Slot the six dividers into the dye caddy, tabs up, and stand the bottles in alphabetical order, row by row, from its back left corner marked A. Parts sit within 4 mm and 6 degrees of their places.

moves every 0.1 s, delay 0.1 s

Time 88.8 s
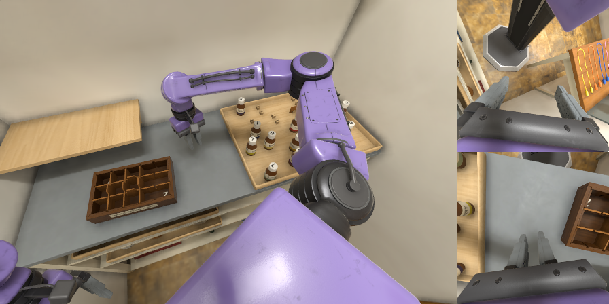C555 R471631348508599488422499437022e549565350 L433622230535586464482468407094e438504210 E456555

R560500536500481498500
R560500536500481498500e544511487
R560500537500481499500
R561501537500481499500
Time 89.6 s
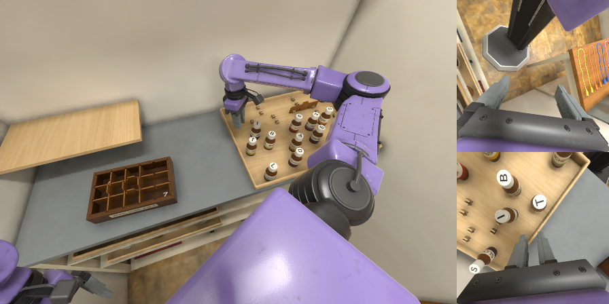C555 R514631375514599493459499409022e579571341 L433622230535586464482468407094e438504211 E456555

R560500537500481499500
R560500537500481499500
R560500537501481499500
R560500537501481499500
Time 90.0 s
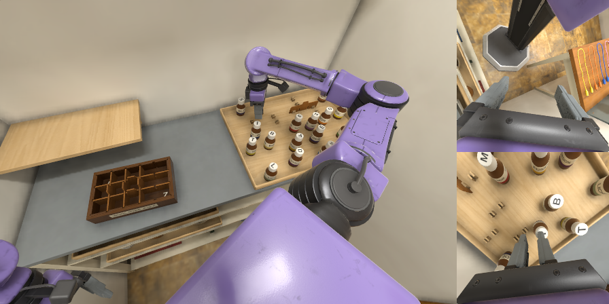C555 R534631388515599496480499402022e588573335 L433622230535586464482468407094e438504211 E456555

R560501536501482499500
R560501536501482499500
R560502537501482499500
R560502537501481499500
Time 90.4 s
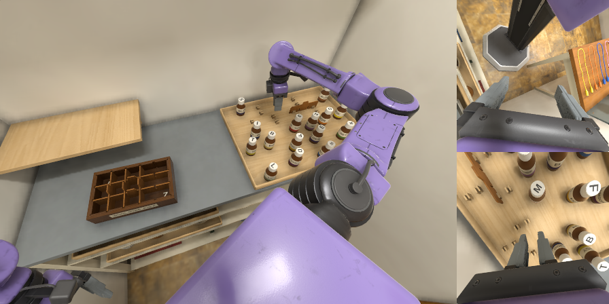C555 R555631400516599500502500400022e592575331 L433622230535586464482468407094e438504211 E456555

R559504537501482499500
R559505537501483499500
R558506537501485499500
R557509535501489499500
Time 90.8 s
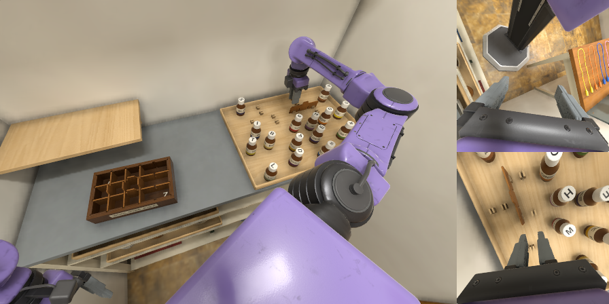C555 R572633411516599503520500402022e592575331 L433622230535586464482468407094e438504211 E456555

R553513533501492499500
R542517526501495499500
R529519518
R516516510
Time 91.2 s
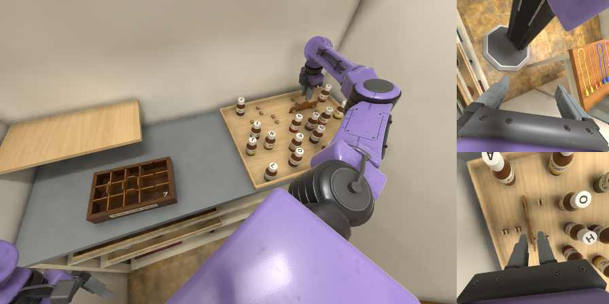C555 R592638423516599504532499405022e585573337 L433622230535587464482468407094e438504210 E456555

R507512505
hold
hold
hold
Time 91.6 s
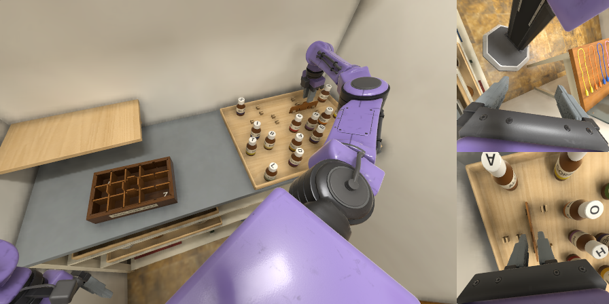C555 R594642425516599505532500405022e582574339 L433622230535586464482468407094e438504211 E456555

hold
R500500500
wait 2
R500508501501499500500
R500515502
R500521501
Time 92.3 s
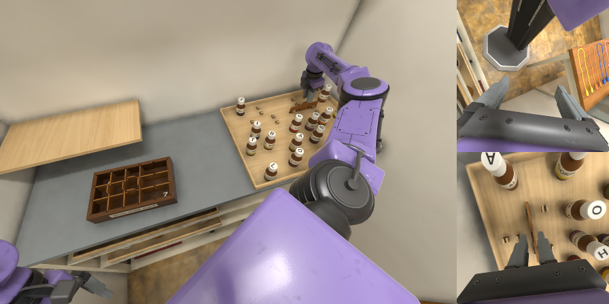C555 R594643425516598506533500405022e582574339 L433622230535586464482468407094e438504211 E456555

R500521501
R500518500
R500512500
hold
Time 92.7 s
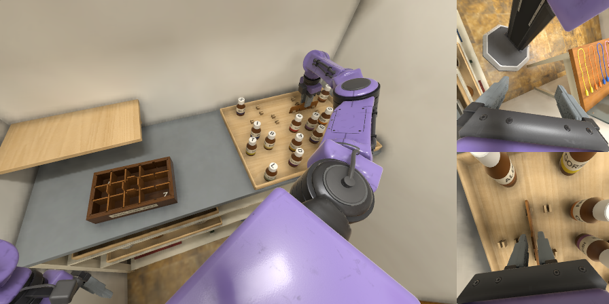C555 R594650425516598506533500406022e579575341 L433622230535586464482468407094e438504210 E456555

hold
R500501500
R500500500500500500478
hold
hold
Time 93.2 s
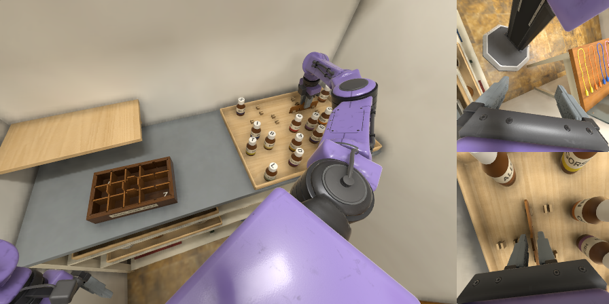C555 R594651425516598506533501406018e579576341 L433622230535586464482468407094e438504211 E456555

hold
hold
hold
R499486500
R497471499
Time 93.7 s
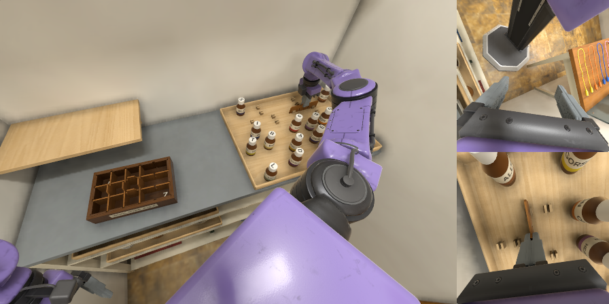C555 R594651425516598506533500406003e579576341 L433622230535586464482468407094e438504211 E456555

R488456493500498500500
R477451485500496500500
R464455476500493500500
R454463469500491500500
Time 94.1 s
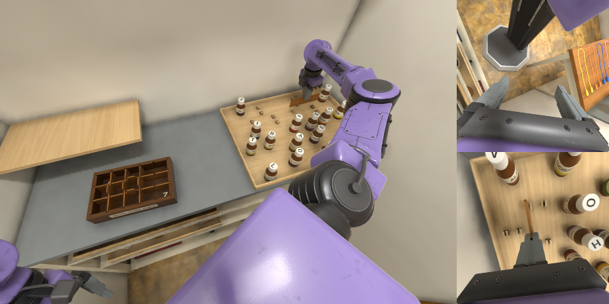C555 R590637422516598507535501406003e585573337 L433622230535586464482468407094e438504211 E456555

R447473466499487500500
R444480464499485500500e517504483 Le500501500
R442487462499483500500
R441490461499482500500
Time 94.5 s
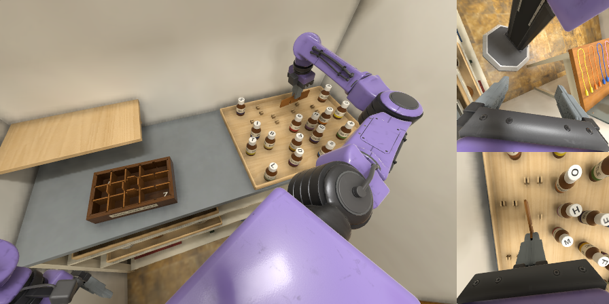C555 R574628413515598510547501412003e594576329 L433622230535586464482468407094e438504211 E456555

R440493461499482500500
R440495461498482500500
R440498461498482500500
R440499461499482500500
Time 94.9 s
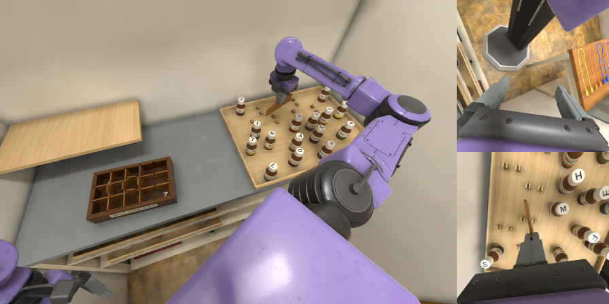C555 R552625398513598513566501425003e597576326 L433622230535586464482468407094e438504211 E456555

R439500460499482500500
R439500460499482501500
R440500460499481501500
R440501461499481501500
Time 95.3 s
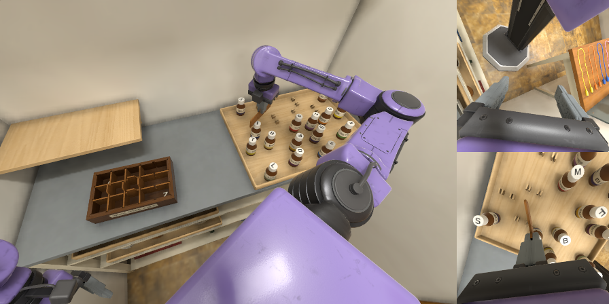C555 R531625385511598515581500441003e595575328 L433622230535586464482468407094e438504211 E456555

R440501461499482500500
R440501461499482500500
R439500461499482500500
R440500461499482500500
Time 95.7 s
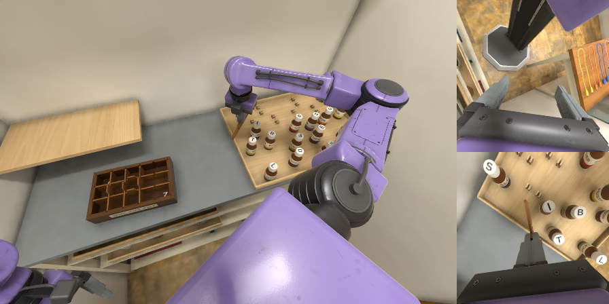C555 R511625372507598516591500460003e587572335 L433622230535586464482468407094e438504210 E456555

R440500461500482500500e459490525
R440500461500481501500
R440501461500481501500
R440501461499482501500
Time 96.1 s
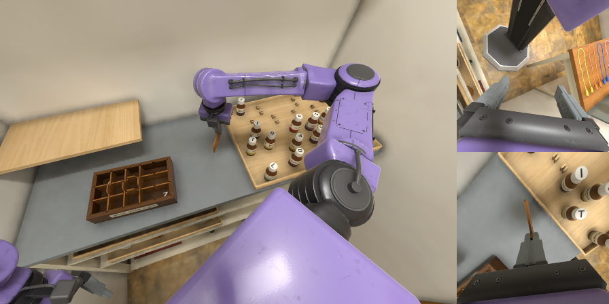C555 R490625359504598518598499481003e574568344 L433622230535586464482468407094e438504211 E456555

R440502460499482501500
R440502461499482501500e440494512
R440503461500481501500e438497508
R440504461500482501500e437500504
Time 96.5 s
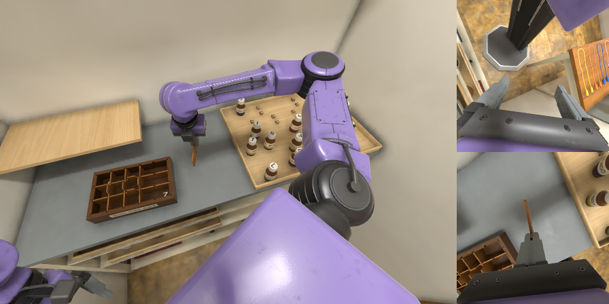C555 R470626346500598518600499502003e554564350 L433622230535586464482468407094e438504211 E456555

R440506461500483501500e438501500
R441507461499485501500e437502495
R442511462499488501500e439505491
R446514465500492501500e441508487
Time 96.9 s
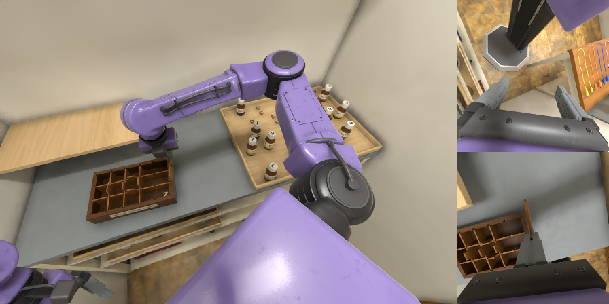C555 R449628332497598517598499521003e533564350 L433622230535587464482468407094e438504210 E456555

R458519473500495501500
R472521482
R486520491
R495514496
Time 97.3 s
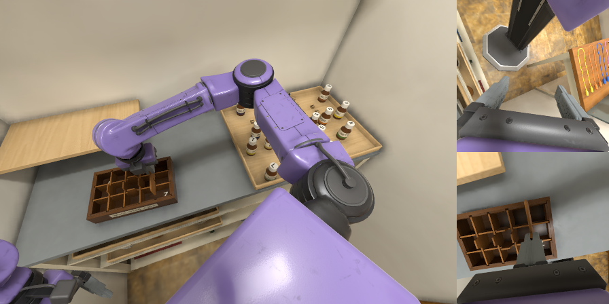C555 R436634324496598517596499527003e516567346 L434622230535586464482468407094e438504211 E456555

R499508499
hold
hold
hold
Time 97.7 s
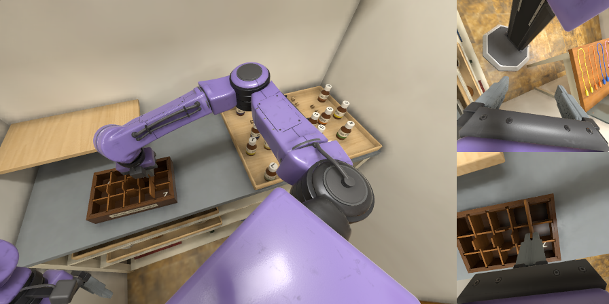C555 R435637323495598517596500527003e514569345 L433622230535586464482468407094e438504211 E456555

hold
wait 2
R500500501496500499500
R500501501492500497500
R500507501492500497500
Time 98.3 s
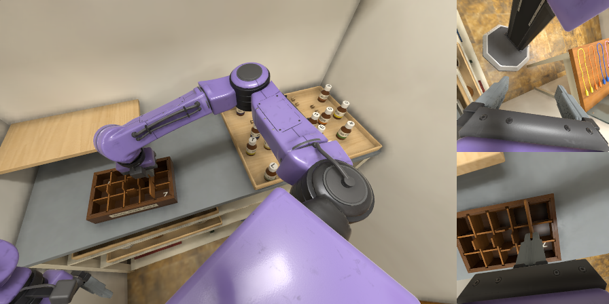C555 R435637323495598517596500527003e514569346 L433622230535586464482468407094e438504211 E456555

R500512501
R500511502
R499506503500500501500
R499503502502500501500e502505501
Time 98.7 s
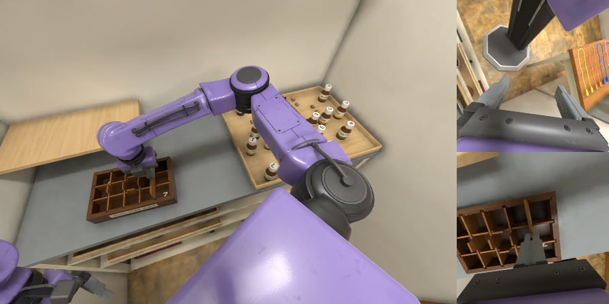C555 R435640323498600509596499527003e514571346 L433622230535586464482468407094e438504210 E456555

R500504501505500502500
R500505500506500502500
R500506500507500502500
R500508500
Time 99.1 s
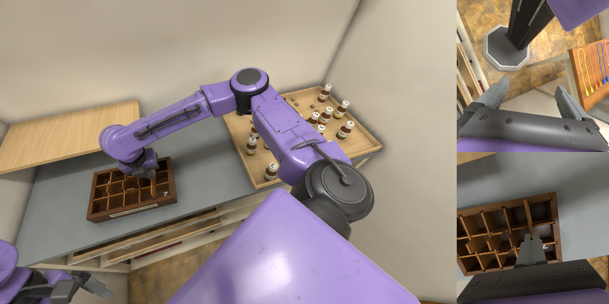C555 R435641324496599513596500527003e514572346 L433622230535586464482468407094e438504211 E456555

R500510500
R500515500
R500519501
R501518501
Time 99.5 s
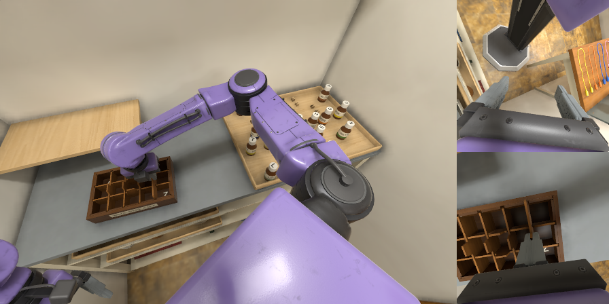C555 R435643323495598517596500527003e513573346 L433622230535586464482468407094e438504211 E456555

R501515501
R500509500
R500504500
hold
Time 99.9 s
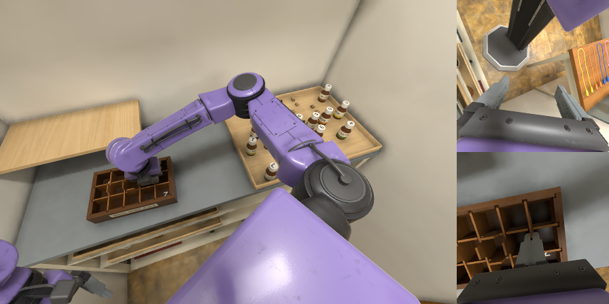C555 R435649323495598517596500527003e513575345 L433622230535586464482468407094e438504211 E456555

hold
R500501500500500500512
hold
hold
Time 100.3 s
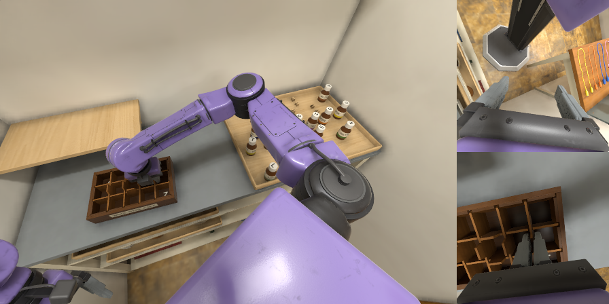C555 R435650323495598517596500527016e513575345 L433622230535586464482468407094e438504211 E456555

hold
R500491500e502500501
R500477500
R508463505
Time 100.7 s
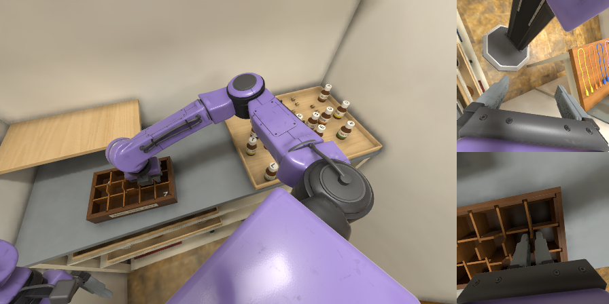C555 R435649323495598517596500527015e513575345 L433622230535586464482468407094e438504210 E456555

R523454514501501500500
R540455525502502500500e545475513
R554464535503504500500e561483514
R563475541504506500531e569492511
